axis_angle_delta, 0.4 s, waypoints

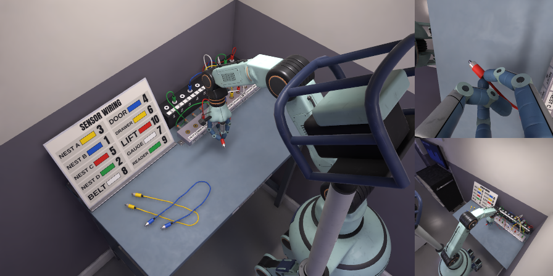R 456 26 109, -33 16 -93, 83 -43 -36, 15, tips 0 28 103, 8 4 144, -9 4 144. Base. Camera -89 673 1240, 41 -43 -80, -72 -70 0

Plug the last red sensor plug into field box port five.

position: 8.0 -4.2 4.4; rotation: -0.50 -0.87 0.00 18.8; gripper: 1.3; thumb: 0.0 0.0 0.0; index: -1.5 -0.3 -0.8; middle: 1.5 -0.3 -0.8
